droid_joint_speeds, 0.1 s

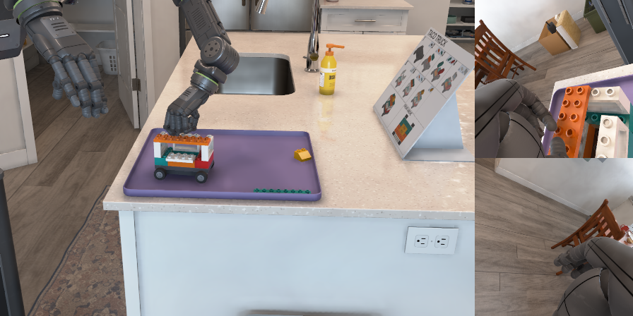R joints 120 29 -118 101 -103 61 -103, 576 -82 339, 0 0 -100, 100 0 0, 81, tips 13 -10 103, 18 89 104, 3 90 105, -11 90 102, -24 88 86. L joints 90 79 -122 103 126 -59 -101, 356 334 108, 0 0 -100, 24 97 0, 2, tips 15 -28 90, 15 -51 92, 6 -36 62, -8 -34 55, -17 -33 50. Torso joints 907. Base. Camera 1247 -535 588, -59 70 -40, 76 64 1

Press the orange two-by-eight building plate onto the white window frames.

[0.00, 0.00, 0.00, 0.00, 0.00, 0.00, 0.00, 0.00, 0.000, 0.000, 0.000, 0.000, 0.000, 0.000, 0.000, 0.000, 0.000, 0.000, 0.000, 0.000, 0.000, 0.000, 0.000, 0.00, 0.00, 0.00, 0.00, 0.00, 0.00, 0.00, 0.97, 0.000, 0.000, 0.000, 0.000, 0.000, 0.000, 0.000, 0.000, 0.000, 0.000, 0.000, 0.000, 0.000, 0.000, 0.000, 0.000, 0.000, 0.000, 0.00]
